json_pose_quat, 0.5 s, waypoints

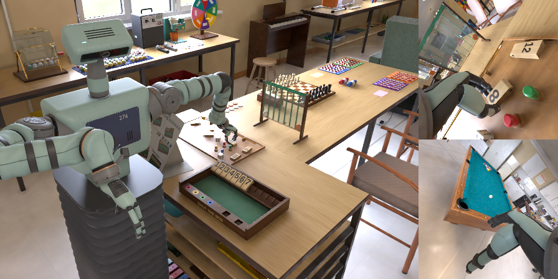R 433 -173 382, 0 0 -100, 100 0 0, 81, tips 13 -10 103, 20 89 104, 5 90 105. L -97 746 22, -10 1 -99, -16 -99 0, 23, tips 13 -21 104, 20 -57 105, 5 -57 105. Base. Camera 1020 -470 973, -63 60 -50, 68 73 1
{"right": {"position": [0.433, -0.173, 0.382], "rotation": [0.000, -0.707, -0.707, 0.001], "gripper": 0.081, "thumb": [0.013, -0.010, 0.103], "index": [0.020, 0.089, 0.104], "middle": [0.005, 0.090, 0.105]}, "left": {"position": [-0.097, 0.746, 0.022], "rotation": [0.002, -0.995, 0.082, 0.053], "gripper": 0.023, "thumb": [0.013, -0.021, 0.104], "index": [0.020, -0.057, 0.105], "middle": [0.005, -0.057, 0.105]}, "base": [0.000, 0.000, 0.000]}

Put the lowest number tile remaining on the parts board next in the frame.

{"right": {"rotation": [0.001, -0.707, -0.707, 0.002]}, "left": {"position": [-0.083, 0.740, 0.064], "rotation": [0.021, -0.992, 0.110, 0.053], "gripper": 0.008, "thumb": [0.014, -0.034, 0.101], "index": [0.019, -0.049, 0.103], "middle": [0.005, -0.050, 0.103]}}
